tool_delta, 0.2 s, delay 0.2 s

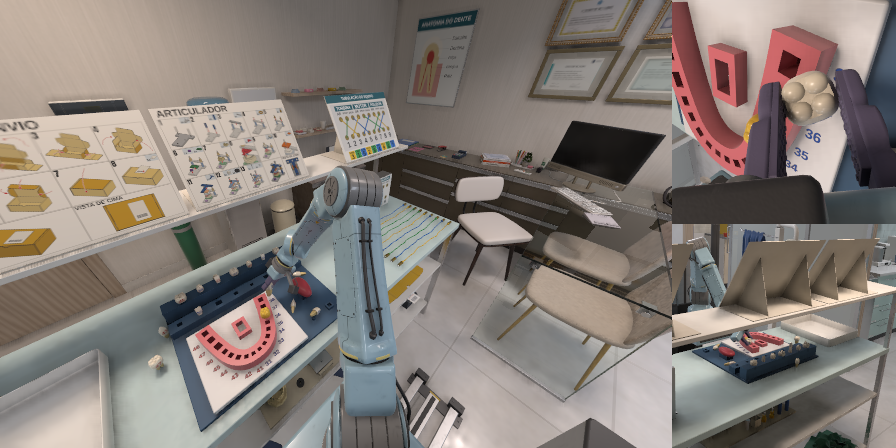R -235 596 514, -60 77 -21, 40 51 76, 28. Base. Camera 696, 0 56 83, 100 0 0

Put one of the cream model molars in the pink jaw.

R498478503505504434473 B500500500
